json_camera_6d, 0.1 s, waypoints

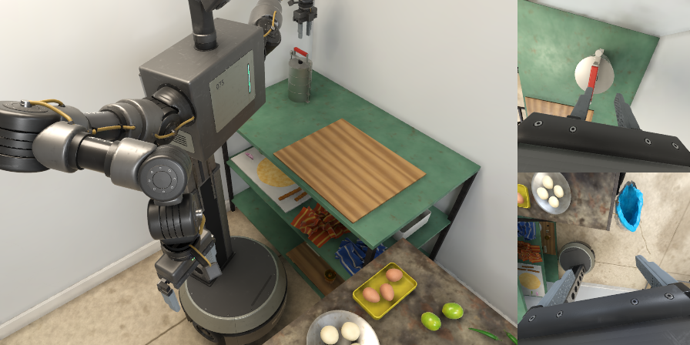R -133 222 783, 4 72 70, -52 61 -60, 110. L 221 -671 1865, 4 73 68, 81 -42 41, 40. Base. Camera 1163, -4 -72 -70
{"right": {"position": [-0.133, 0.222, 0.783], "rotation": [0.852, 0.340, -0.398, -0.522, 0.611, -0.596], "gripper": 0.110}, "left": {"position": [0.221, -0.671, 1.865], "rotation": [-0.587, -0.539, 0.604, 0.809, -0.423, 0.408], "gripper": 0.040}, "base": [0.000, 0.000, 0.000]}

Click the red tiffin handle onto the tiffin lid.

{"right": {"position": [-0.131, 0.221, 0.783], "rotation": [0.852, 0.340, -0.398, -0.522, 0.610, -0.596], "gripper": 0.110}, "left": {"position": [0.230, -0.686, 1.870], "rotation": [-0.587, -0.538, 0.606, 0.809, -0.422, 0.409], "gripper": 0.040}, "base": [0.000, 0.000, 0.001]}
